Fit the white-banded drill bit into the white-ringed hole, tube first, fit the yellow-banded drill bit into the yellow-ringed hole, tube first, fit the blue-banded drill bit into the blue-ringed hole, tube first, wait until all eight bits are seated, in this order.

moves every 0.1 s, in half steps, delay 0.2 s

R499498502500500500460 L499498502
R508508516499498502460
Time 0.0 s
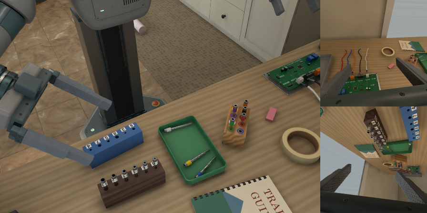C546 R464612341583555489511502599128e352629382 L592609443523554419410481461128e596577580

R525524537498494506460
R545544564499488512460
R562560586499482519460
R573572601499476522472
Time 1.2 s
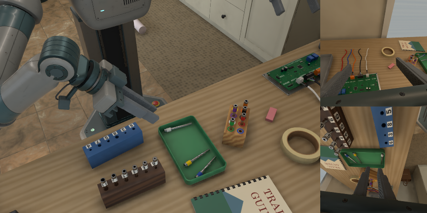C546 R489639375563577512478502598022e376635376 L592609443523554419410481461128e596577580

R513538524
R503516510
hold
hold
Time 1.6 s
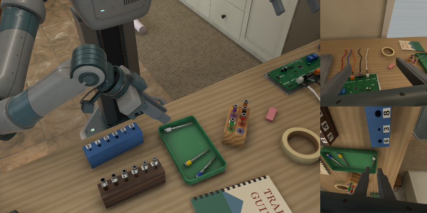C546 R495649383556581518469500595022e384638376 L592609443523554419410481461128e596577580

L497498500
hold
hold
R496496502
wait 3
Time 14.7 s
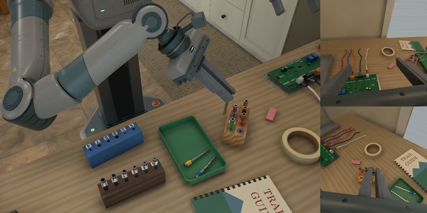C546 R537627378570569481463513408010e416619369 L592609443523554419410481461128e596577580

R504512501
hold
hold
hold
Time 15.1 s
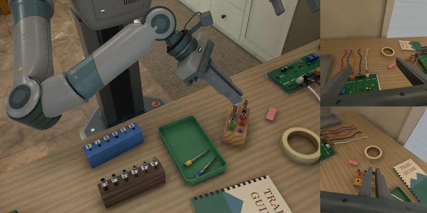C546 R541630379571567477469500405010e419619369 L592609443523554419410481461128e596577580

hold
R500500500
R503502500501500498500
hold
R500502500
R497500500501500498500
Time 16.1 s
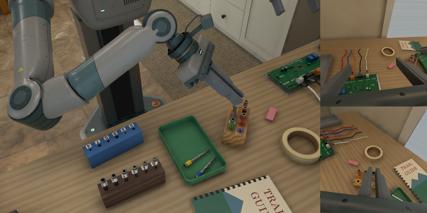C546 R541631379571566478469502405010e419620370 L592609443523554419410481461128e596577580

hold
R496502502
R496504502
R496504502
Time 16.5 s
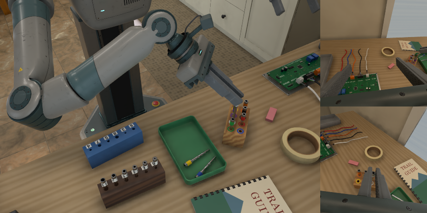C546 R541631379571566478469502405010e419620370 L592609443523554419410481461128e596577580

R497504500
hold
hold
hold
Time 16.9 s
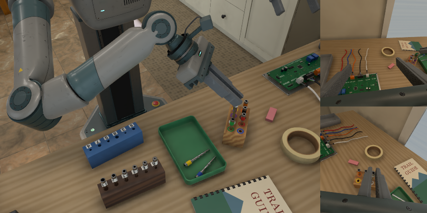C546 R541632379571566478469502405010e419621370 L592609443523554419410481461128e596577580

hold
R497506500
R497514500e503516507
R497526500
R498534503
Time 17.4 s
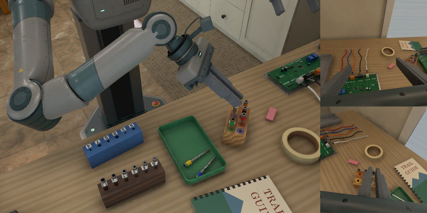C546 R541633379571566478469502405010e419621370 L592609443523554419410481461128e596577580

R498538503
R497538500
R497534500
R497524500
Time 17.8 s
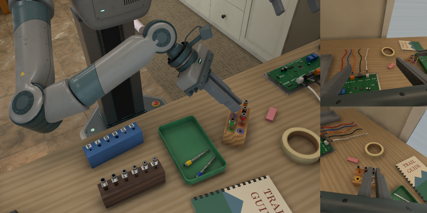C546 R541638379571566478469502405010e418625371 L592609443523554419410481461128e596577580

R497514500
hold
hold
hold
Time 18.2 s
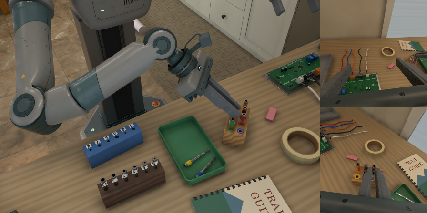C546 R541642379571566478469502405010e417628372 L592609443523554419410481461128e596577580

hold
R497498500500500500510
R497498500500500500504
hold
hold
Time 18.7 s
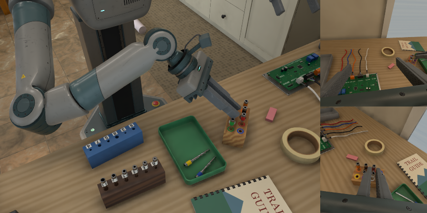C546 R541643379571566478469502405019e417628372 L592609443523554419410481461128e596577580

hold
hold
hold
hold
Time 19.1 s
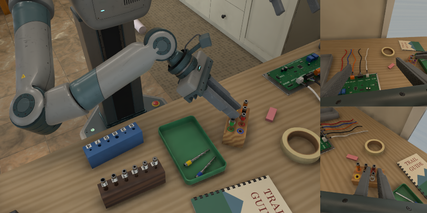C546 R541643379571566478469502405019e417628372 L592609443523554419410481461128e596577580

hold
hold
R487470505
R474444506506504499500
R463440496531520498500
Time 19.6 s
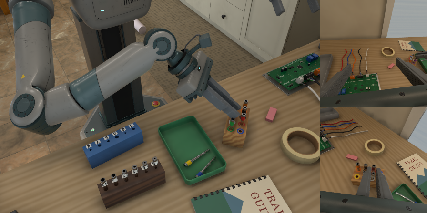C546 R541643379571567478469502405014e417628372 L592609443523554419410481461128e596577580

R457456484560538498500e492498497
R454482472584556498500
R453500467595564501500
R451510463597570505500
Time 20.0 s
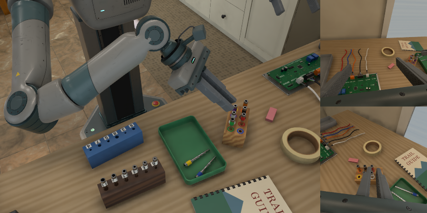C546 R536635377570570482458519411014e415625370 L592609443523554419410481461128e596577580

R451518463595574508500
R449520461594576513500
R449526461592578516500e503520510
R449528461590580522500
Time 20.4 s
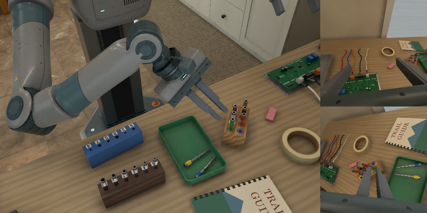C546 R529637371563577496430554454014e414628372 L592609443523554419410481461128e596577580

R449530461588582525500
R447534460584582530500
R447538460582584533500
R446542459578584538500
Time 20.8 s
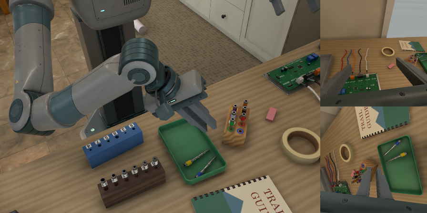C546 R521641365555583510417553516014e414631373 L592609443523554419410481461128e596577580

R447546460574582540500e500484493
R454548465559570537500e495486494
R462548471542554530500e493492495
R474536482524532517500
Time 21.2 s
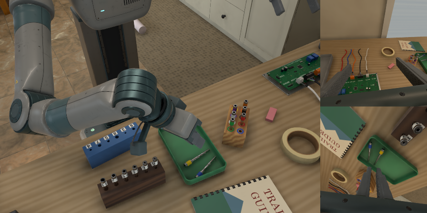C546 R513648358545586524429518568014e414631373 L592609443523554419410481461128e596577580

hold
R494508498505506503500
hold
hold
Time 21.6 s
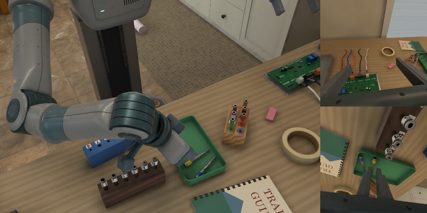C546 R510654355541586529442500582014e413630372 L592609443523554419410481461128e596577580

R497498500
R497500500498500499508
R497514500498498499500
R500532500498496499500
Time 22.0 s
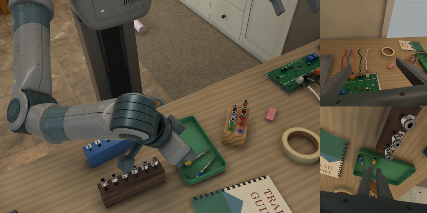C546 R510654355541586529443499582014e413630372 L592609443523554419410481461128e596577580

R499542502
R499542502
R499532502
R497522500500500500500
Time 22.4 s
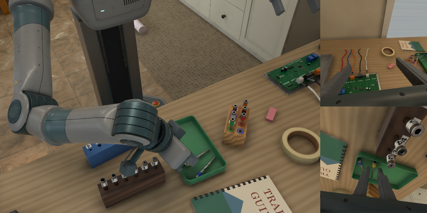C546 R510659355541587529441500581022e413631373 L592609443523554419410481461128e596577580

R497512500
hold
hold
hold
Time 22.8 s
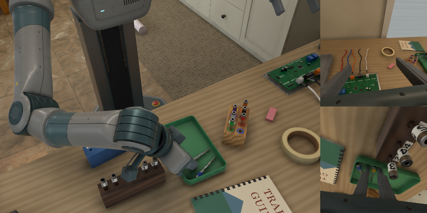C546 R510663355540587530441500581022e412633374 L592609443523554419410481461128e596577580

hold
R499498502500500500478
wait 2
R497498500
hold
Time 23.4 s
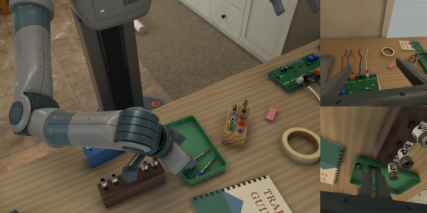C546 R510663355540587530441500581010e412634374 L592609443523554419410481461128e596577580

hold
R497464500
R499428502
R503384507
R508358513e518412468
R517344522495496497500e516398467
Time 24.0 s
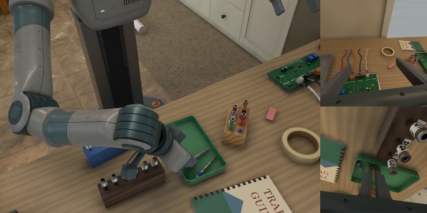C546 R510659355540587529441500581010e413632373 L592609443523554419410481461128e596577580

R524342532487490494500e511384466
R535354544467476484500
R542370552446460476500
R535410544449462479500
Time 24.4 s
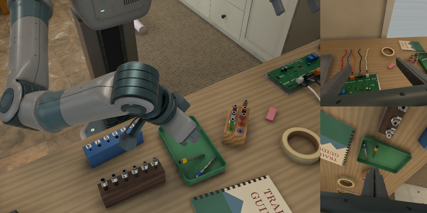C546 R512637358541587528440503580000e415617368 L592609443523554419410481461128e596577580

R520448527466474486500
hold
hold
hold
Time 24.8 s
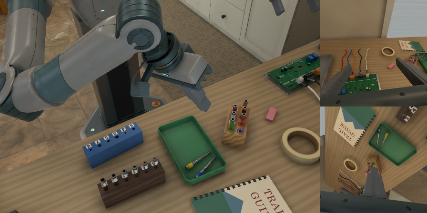C546 R518620365546588514428528564000e416607366 L592609443523554419410481461128e596577580

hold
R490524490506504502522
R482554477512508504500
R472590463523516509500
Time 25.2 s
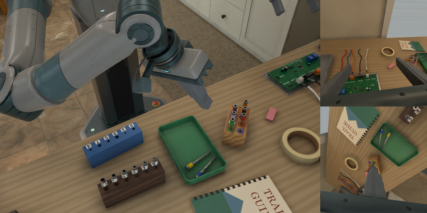C546 R519620365547587513428530562000e416607366 L592609443523554419410481461128e596577580

R466612454531520512500
R463626452536524515500
R466628454536524515500
R473618466530520514500
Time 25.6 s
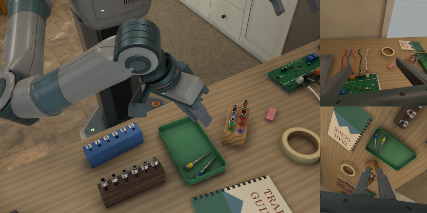C546 R516631360544588519431520569022e413612366 L592609443523554419410481461128e596577580

R480598476520514509500
R486564488
hold
hold
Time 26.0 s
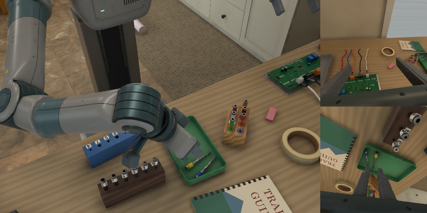C546 R511650354540587529438502579022e412620368 L592609443523554419410481461128e596577580

R497502500500502500500
hold
hold
R496514502
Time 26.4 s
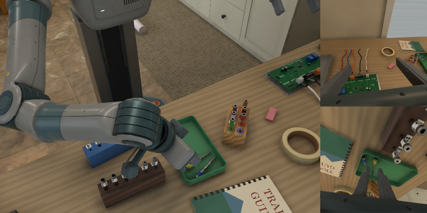C546 R511654353540586530439500580022e411622369 L592609443523554419410481461128e596577580

R497530505
R497540505
R496540502
R497532500
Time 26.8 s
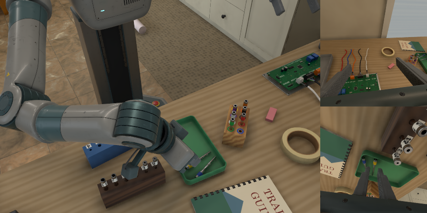C546 R511656353540586530440500580022e411623369 L592609443523554419410481461128e596577580

R497524500
hold
hold
hold
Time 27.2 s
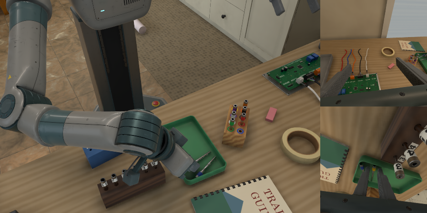C546 R511662353540586530440500580022e410626370 L592609443523554419410481461128e596577580

hold
R497498500500500500478
hold
hold
hold
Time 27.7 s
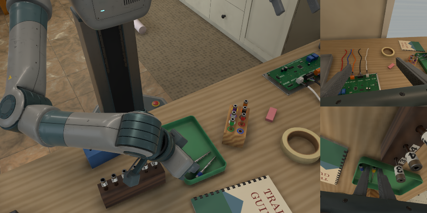C546 R511663353540586530440500580017e410626370 L592609443523554419410481461128e596577580

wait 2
R499464502e510488497
R499428502e514470490
R503384507e522448483
R508360513
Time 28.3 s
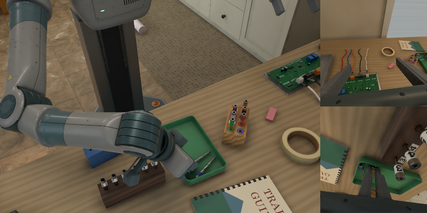C546 R511661353540586530440500580010e410626370 L592609443523554419410481461128e596577580

R515344523494496498500
R525342535487490494500
R534352546466476486500
R542368554446460476500
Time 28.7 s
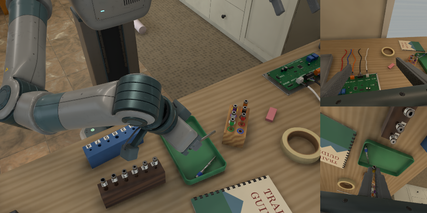C546 R513640355540587529439501579010e413617368 L592609443523554419410481461128e596577580

R548394561425446471500
R549416562410438471500
R549438562401434477500e516472499
R548454561396432485500e520472499
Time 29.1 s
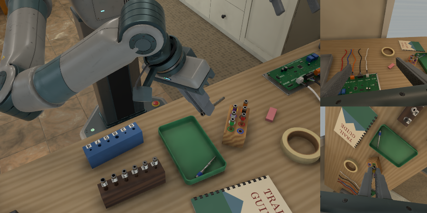C546 R519620363546588512426531560010e417606366 L592609443523554419410481461128e596577580

R546468560393434493500e530468502
R546480560391436501500e535464503
R544492558390440510500e547458506
R546502560388444519500e565454512
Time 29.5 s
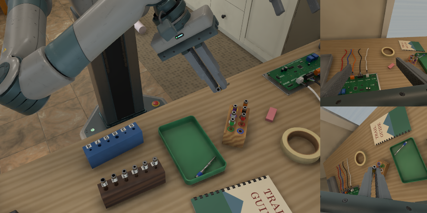C546 R527613373555581481418556504010e419601365 L592609443523554419410481461128e596577580

R548518561390448527500
R549534562394456533500
R549566562410466530500e601452534 Le503506495
R544592558434476524500e598458538
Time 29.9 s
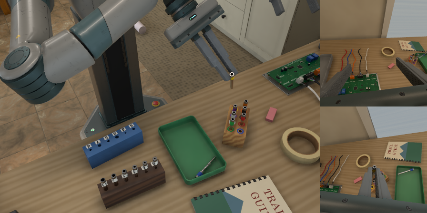C546 R535614382557566452420533450010e428594367 L592609443523554419410481461128e596578580

R533600543460486516500e574468530
R518588527e548492522
R506564512e525506513
R499542504
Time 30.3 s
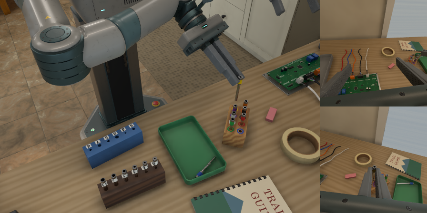C546 R543628390557553437425501433010e443587372 L592609443523554419410481461128e597578580

hold
hold
hold
hold
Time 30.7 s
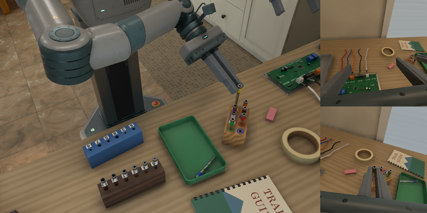C546 R543635391557553437426500433010e446588373 L592609443523554419410481461128e597578580

hold
R498500503500500500508
R498502503
R498504503
R499504502
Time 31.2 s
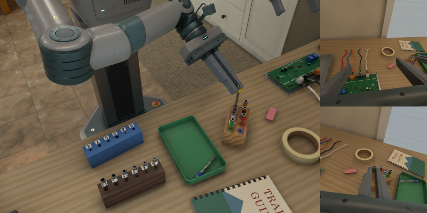C546 R543635391557553437426500433010e446588373 L592609443523554419410481461128e597578580

R497504500
R497504500
R497504500
R497504500
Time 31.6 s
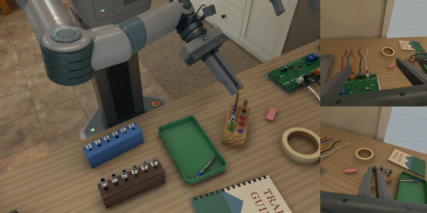C546 R543636392557553437426500433010e446589374 L592609443523554419410481461128e597578580

hold
hold
hold
R496506502
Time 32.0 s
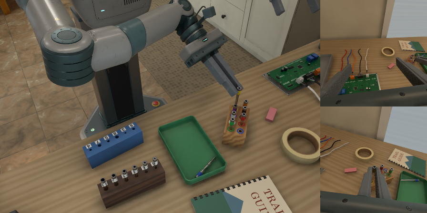C546 R543637391557553437426500433010e446590374 L592609443523554419410481461128e597578580

R496514502
R497524500
R497532500
R497538500
R496540502
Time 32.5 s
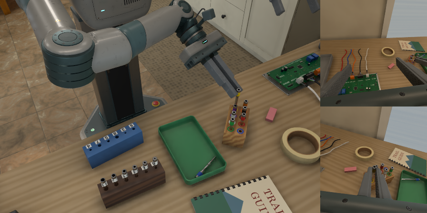C546 R543639392557553437426500433010e446591374 L592609443523554419410481461128e597578580

R497532500
R497524500
R497514500
hold
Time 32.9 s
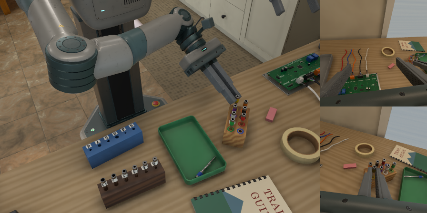C546 R543645392557553437426500433010e446595374 L592609443523554419410481461128e597578580

hold
hold
R497498500498500499510
R497498500498500499504
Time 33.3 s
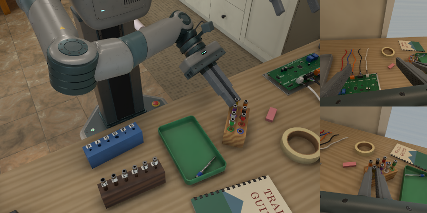C546 R543647392557553437426500433010e446596374 L592609443523554419410481461128e597578580

hold
hold
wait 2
R487468511503500500500
R478444514510502497500
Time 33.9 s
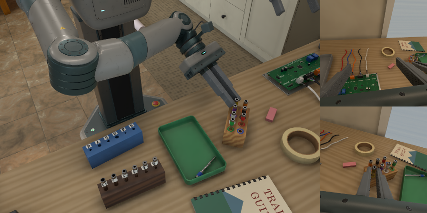C546 R543647391557553437426500433014e446596374 L592609443523554419410481461128e597578580

R469440495538510488500
R465458470571518476500
R463480445595528469500
R462496432607534470500
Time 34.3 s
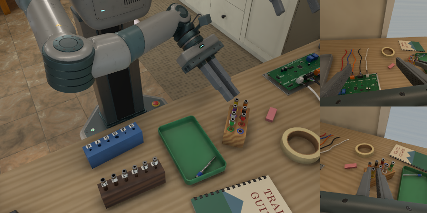C546 R541641393557555439425505434014e444593373 L592609443523554419410481461128e597578580

R462506426612540476500
R462512426615544483500
R462516426613548492500
R463518425610550500500
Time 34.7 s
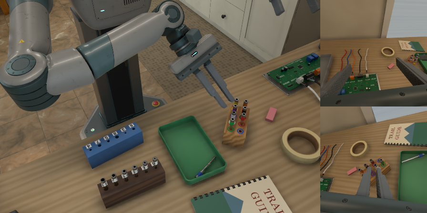C546 R536640383558574465419545462014e423600366 L592609443523554419410481461128e597578580

R461522423609552509500
R461526423608554517500
R462532426604554527500
R465536429596550534500
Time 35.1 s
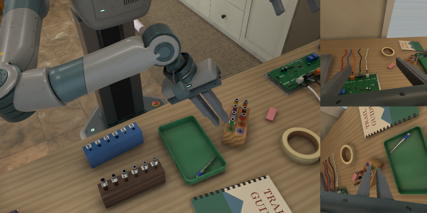C546 R530643371553585499417553516014e411606365 L592609443523554419410481461128e597578580

R468540438579542534500
R473544449560532530500
R480536466537522521500
R488522482519512511500
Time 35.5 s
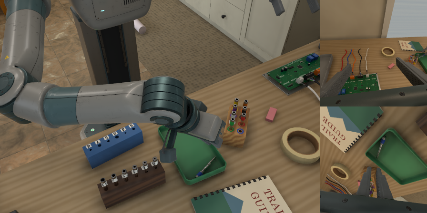C546 R525649359543584532422518559014e417608366 L592609443523554419410481461128e597578580

hold
R496502499
hold
hold
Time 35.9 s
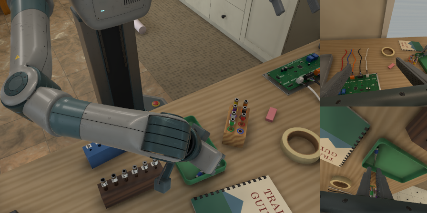C546 R522654354539582542427500568014e422609367 L592609443523554419410481461128e596578580

R497514500500496500504
R496530502500492500500
R498540503500492500500
R496540502
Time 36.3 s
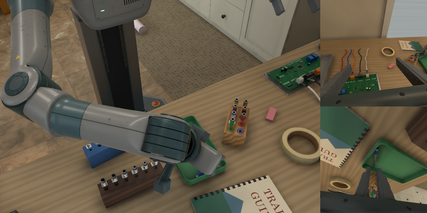C546 R522655354539582542426500568018e422609367 L592609443523554419410481461128e596578580

R497532500
R497522500
R497512500
hold
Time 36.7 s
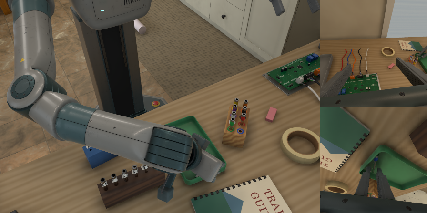C546 R522661354537582543424500565018e423612368 L592609443523554419410481461128e596578580

hold
hold
hold
R497498500500500500482
hold
